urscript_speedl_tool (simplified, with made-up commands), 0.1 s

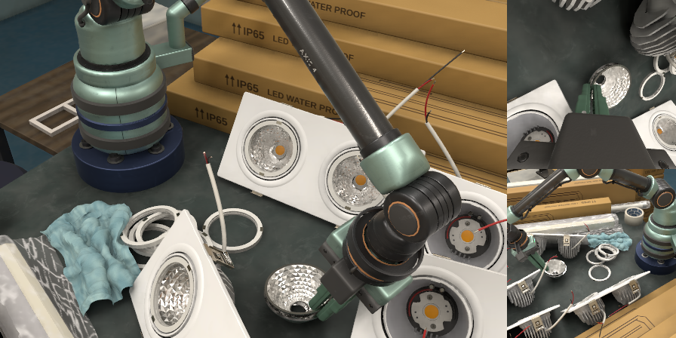R 79 531 418, -25 92 30, -61 -39 69, 4. Camera 581, 0 62 78, 100 0 0

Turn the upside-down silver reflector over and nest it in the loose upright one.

speedl(in_tool([0.000, 0.000, 0.000, 0.00, 0.00, 0.00]), a=5)
rq_move(179)
